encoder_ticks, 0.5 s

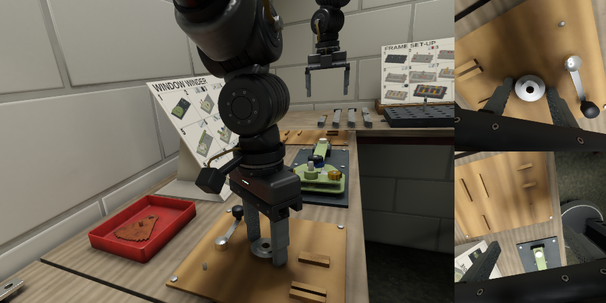R joints 122 42 -125 114 -69 17 -124, 484 -323 1033, 0 0 -100, -98 -20 0, 100. L joints 100 38 -125 126 -61 -10 -123, 402 269 878, 0 0 -100, 90 -44 0, 56. Torso joints 755. Base. Camera 236 549 1126, 59 -75 -29, -80 -59 -11
3439,2528,625,3342,1259,2237,633,100,3186,2476,621,3486,1349,1935,652,56,755,0,0,2048

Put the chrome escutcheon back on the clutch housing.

3439,2528,625,3342,1259,2237,633,100,3186,2476,621,3485,1349,1936,650,34,755,0,0,2048
